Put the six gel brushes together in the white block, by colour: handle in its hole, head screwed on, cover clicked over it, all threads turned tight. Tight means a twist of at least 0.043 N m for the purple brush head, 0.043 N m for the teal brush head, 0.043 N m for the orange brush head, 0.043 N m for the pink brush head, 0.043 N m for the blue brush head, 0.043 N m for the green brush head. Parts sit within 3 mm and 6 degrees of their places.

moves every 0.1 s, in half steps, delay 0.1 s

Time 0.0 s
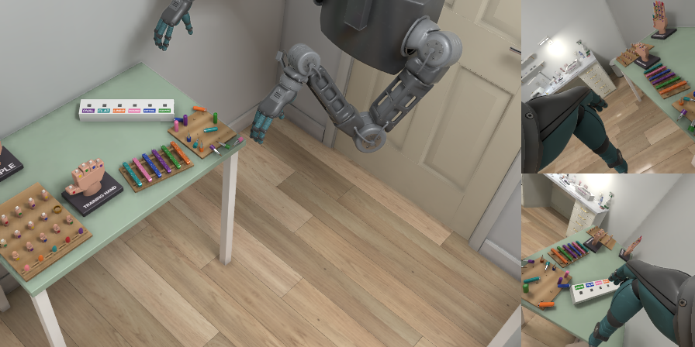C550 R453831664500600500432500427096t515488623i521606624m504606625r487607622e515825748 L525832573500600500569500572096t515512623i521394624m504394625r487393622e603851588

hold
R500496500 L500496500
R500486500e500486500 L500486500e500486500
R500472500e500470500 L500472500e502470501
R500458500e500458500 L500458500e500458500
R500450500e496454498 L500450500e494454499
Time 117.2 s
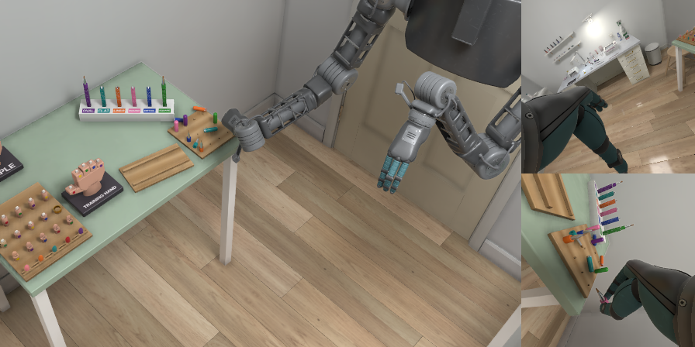C550 R506875611532576557425483564001t515535624i516558626m506544566r490542557e579827625 L598798506500600500553500585096t515512623i521394624m504394625r487393622e671817537

R492476503497500503500t501513496m500501498r500501499
R482450507492500508500i502487495
R464428517485500515500
R449422521479500519500e503500514
R438426527474500524500e500500509
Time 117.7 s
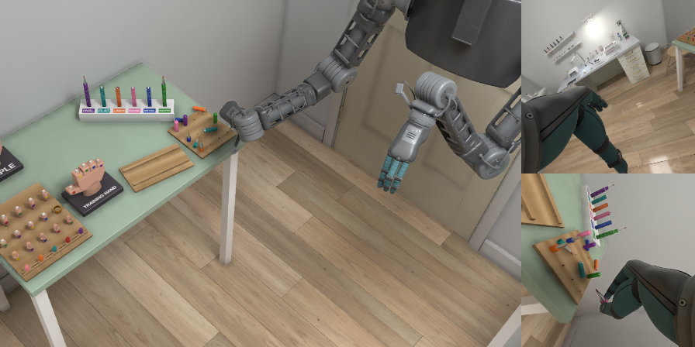C550 R502867612527581552426483565002t515535625i516558625m506545563r490543556e579827628 L598798506500600500553500585096t515512623i521394624m504394625r487393622e671817537

R433438528472500525500
R430452530471500527500
R429460532471498527500t501512496i502490497
R430468530471498527500t501508497i501494498
R430474530471498527500t501506498i501495499m500499501r500500501
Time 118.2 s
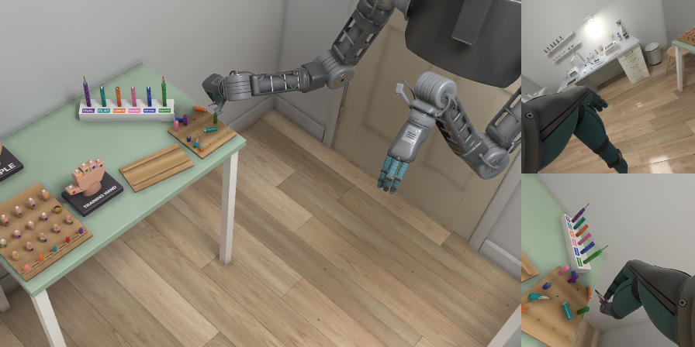C550 R484852619508595529429484569002t515535625i516558625m506545563r490543555e577826631 L598798506500600500553500585096t515512623i521394624m504394625r487393622e671817537

R430480530469498526500m500499502r500499502
R430484530469496526500i501493498
R432488531470496524500t501508498i501491497
R432492531470496524500t501509497i501490496
R429494532469498526500t501511497i502489496m500501499r500501499e486492518
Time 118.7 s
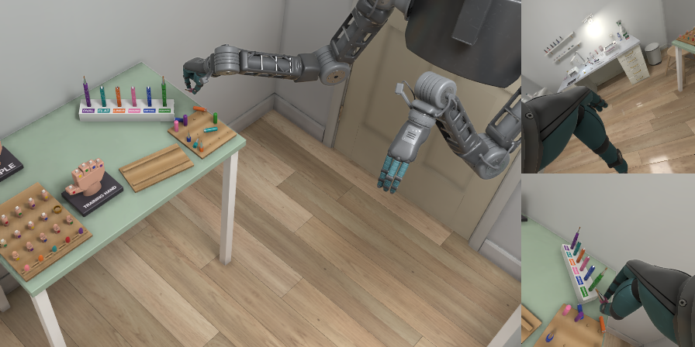C550 R465847625486599502431488571002t515535624i516558626m506544564r490542557e574825634 L598798506500600500553500585096t515512623i521394624m504394625r487393622e671817537

R430498530469496526500t501512496i502489496
R432502531469496526500t501513496i502488496
R430506530469496526500m500500499
R430510530470494524500
R430512530470494524500t502513496r500500499
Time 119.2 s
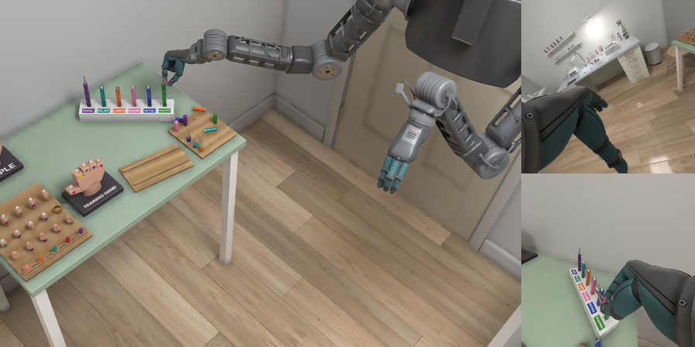C550 R446846632465590475431493572001t515535624i516558625m506545563r490543556e570823637 L598798506500600500553500585096t515512623i521394624m504394625r487393622e671817537

R431518529468494523500
R431522527468494523500
R435526528470494524500
R440530526472494523500
R454534521479496517500
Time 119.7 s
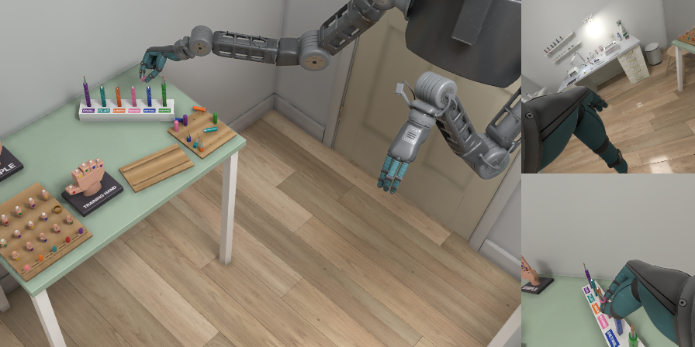C550 R427850638451571449427499569001t515535624i516558625m507545563r490543556e560817642 L598798506500600500553500585096t515512623i521394624m504394625r487393622e671817537

R467532516485498513500
R483528510
R495522507497500501500t501509497i501491497
R502512501t501505498i501494498m500500501r500500501
Rr500500502
